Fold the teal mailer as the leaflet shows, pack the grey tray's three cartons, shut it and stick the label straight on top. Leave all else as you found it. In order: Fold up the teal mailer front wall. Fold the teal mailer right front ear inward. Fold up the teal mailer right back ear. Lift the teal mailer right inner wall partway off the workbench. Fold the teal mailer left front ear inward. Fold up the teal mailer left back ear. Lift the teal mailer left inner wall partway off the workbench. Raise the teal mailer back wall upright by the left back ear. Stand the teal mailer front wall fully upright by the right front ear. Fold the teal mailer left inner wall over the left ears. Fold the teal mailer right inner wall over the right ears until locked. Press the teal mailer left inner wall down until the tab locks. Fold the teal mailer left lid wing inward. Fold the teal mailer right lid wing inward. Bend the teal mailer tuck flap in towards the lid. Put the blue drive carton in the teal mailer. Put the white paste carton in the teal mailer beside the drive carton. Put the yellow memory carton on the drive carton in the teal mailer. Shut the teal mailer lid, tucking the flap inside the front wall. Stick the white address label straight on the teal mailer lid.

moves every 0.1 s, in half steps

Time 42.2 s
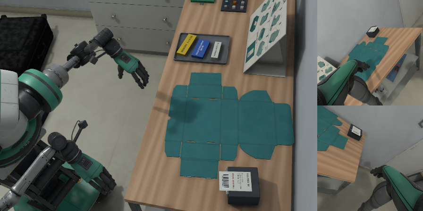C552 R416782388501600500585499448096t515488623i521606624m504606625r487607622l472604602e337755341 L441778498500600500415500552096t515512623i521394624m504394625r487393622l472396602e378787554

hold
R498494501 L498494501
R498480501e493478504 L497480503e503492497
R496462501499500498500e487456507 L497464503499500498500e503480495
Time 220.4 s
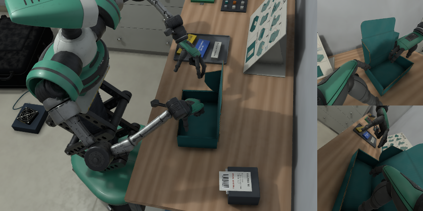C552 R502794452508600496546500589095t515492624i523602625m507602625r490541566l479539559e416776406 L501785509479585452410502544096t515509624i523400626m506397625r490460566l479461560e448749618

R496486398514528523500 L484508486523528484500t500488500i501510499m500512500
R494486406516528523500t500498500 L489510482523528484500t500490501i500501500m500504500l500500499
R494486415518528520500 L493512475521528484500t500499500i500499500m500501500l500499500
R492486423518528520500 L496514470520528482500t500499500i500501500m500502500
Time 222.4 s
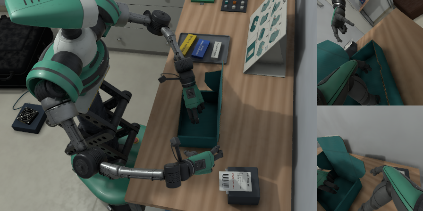C552 R509785410499571570600498503096t515488623i523606624m507606625r490541566l479539560e408775400 L504810472517599502490499599073t515497624i524409626m506409625r490460566l478461560e470770576

R532502552515526502500 L501556502
R526500576511516501500 L501540502
R515500564504508501500 L499526502
hold
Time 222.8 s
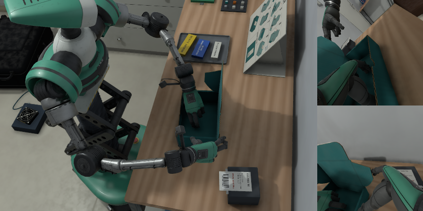C552 R515784421510564576599500487096t515488623i523606624m507606625r490541566l479539560e407779404 L505818472518598500490502599072t515497624i523411625m506409625r490460566l478461560e469772576

Li501498500
Li501497500
L502524506
Li502496500
R504502499
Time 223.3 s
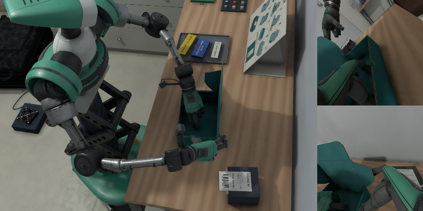C552 R515784423510564576599500486096t515488623i523606624m507606625r490541566l479539560e407779404 L504818472518598500489502599072t514498624i523411625m506409625r490460566l478461560e469772576

R506502498 Lt501499501i502495500
hold
hold
hold
Li502494499
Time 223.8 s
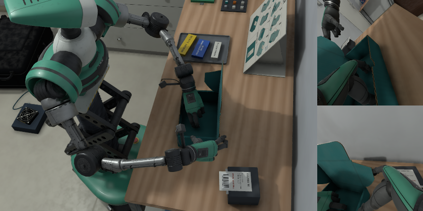C552 R516785423510565576599500486096t515488623i523606624m507606625r490541566l479539560e408779404 L504818472518598501489501599072t515497625i523411626m506409625r490460566l478461560e469772576

R492502502
R470504506e463508487
R451506511 Lt501499500
R442506515 Li501496500
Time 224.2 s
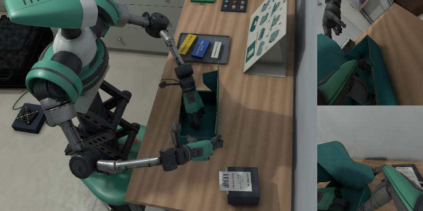C552 R510785424511565576599500486096t515488623i523607624m507606625r490541566l479539560e401781402 L504818472518598501489501599073t515497625i524409625m506409625r490460566l478461560e469772576

R443506519
R449508526
R458506536i501498501 Li501496501
R469502547 Lt502499500i501497501
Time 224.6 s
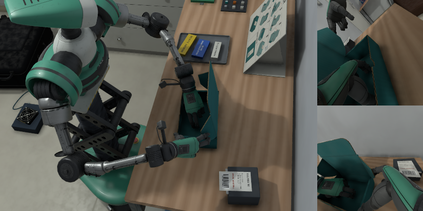C552 R500786428511565575599500486096t515488623i523609623m506607625r490541566l479539560e390784401 L504818472518598501489501599073t515497624i524409625m506409625r490460566l478461560e469772576

R487496553i502495502
R510490555i502494502 Lt501499500i500496500
R530486550502500499500i503494502 Lt501495501i499500500m500503500l501500499
R541486547500504500500i503494502 Lt501490501i499503500m500505500r500500497l501500497
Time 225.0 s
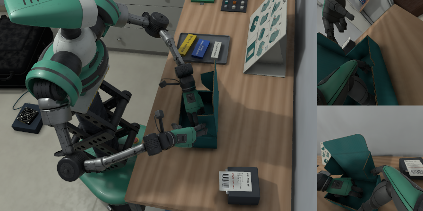C552 R498785438511565575599500485096t515488623i522607624m506607625r490541566l479539560e391785403 L504818472518598500490502599073t515497624i524409626m506409625r490460566l478461560e469772576

R549490543500508500500
R552496540500510500500i502498501 Lt501490500r500500497l501500497
R555504535500510500500i502501500 Lt501492500r500500497l501500497
R559510528 Lt501494500i500502500m500499500
